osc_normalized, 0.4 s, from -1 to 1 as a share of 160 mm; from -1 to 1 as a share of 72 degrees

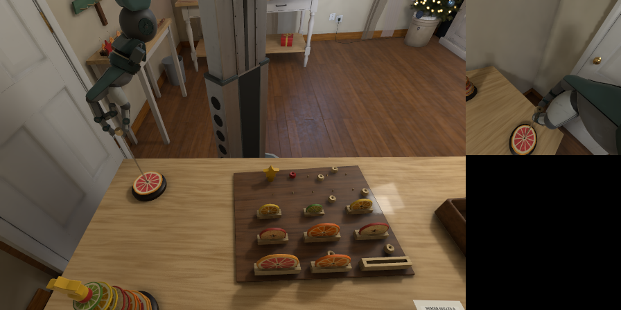R 76 -548 232, 33 -17 -93, -47 -88 0, 6, tips 15 31 124, 15 61 126, 7 44 67. Base. Camera 597 -620 564, -55 43 -71, 67 74 -7

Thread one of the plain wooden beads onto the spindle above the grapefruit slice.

[0.000, 0.003, -0.233, 0.000, 0.000, 0.000, 1.00, 0.000, 0.000, 0.000, 0.000, 0.000, 0.000, 0.000, 0.000, 0.000, 0.000, 0.000, 0.000]
